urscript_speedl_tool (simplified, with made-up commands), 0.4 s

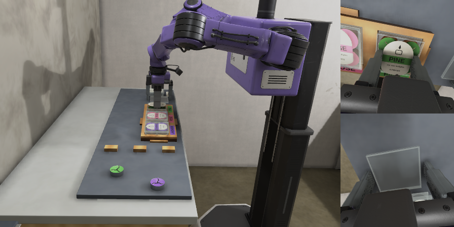R -35 428 1333, 0 100 0, -100 0 -6, 94. L -38 396 1163, 0 100 0, -5 0 100, 53. Base. Camera 454, 2 36 93, 100 -4 0

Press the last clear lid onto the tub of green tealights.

right: speedl(in_tool([-0.001, 0.000, -0.004, 0.00, 0.00, 0.00]), a=5)
right: rq_move(49)
left: speedl(in_tool([0.001, 0.000, -0.004, 0.00, 0.00, 0.00]), a=5)
left: rq_move(69)
set_base([0.000, 0.000, 0.000])
